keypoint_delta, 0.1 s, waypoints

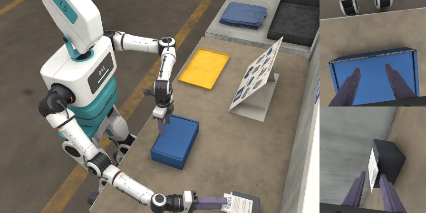R 175 1105 484, 98 18 5, -18 98 -1, 34. L -49 1057 853, 0 100 0, 40 0 92, 60. Base. Camera 1187, -5 73 68, 100 7 0

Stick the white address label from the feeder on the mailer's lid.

R500499499494535502506468502 L500500500500501500501501499 B500500500
